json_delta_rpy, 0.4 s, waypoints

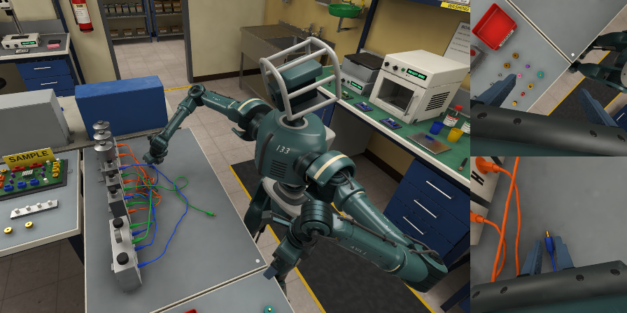R 415 -537 32, 13 -49 -86, -96 -28 1, 23. L 332 316 291, 9 -24 -97, -93 -36 1, 110. Base. Camera 663 571 940, -44 -65 -62, -84 54 3

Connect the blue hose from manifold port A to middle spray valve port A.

{"right": {"position": {"x": 0.2, "y": -0.8, "z": -20.6}, "rotation": {"roll": 0.2, "pitch": 0.1, "yaw": -0.2}}, "left": {"position": {"x": 0.4, "y": -0.1, "z": 0.2}}}
